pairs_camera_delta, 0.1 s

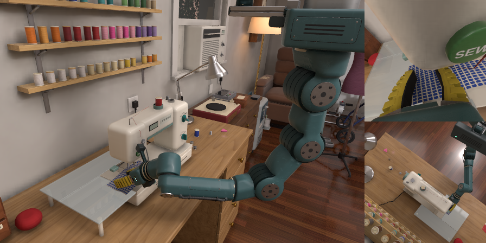R -214 209 890, -75 32 58, 50 -32 81, 46. Base. Camera 632, 3 -92 -38

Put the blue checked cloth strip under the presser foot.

position x=+4 y=-1 z=-1 rotation rx=-0.1 ry=+0.2 rz=-0.4 grip=-1 | base forward=+0 left=+0 turn_left=+0.0
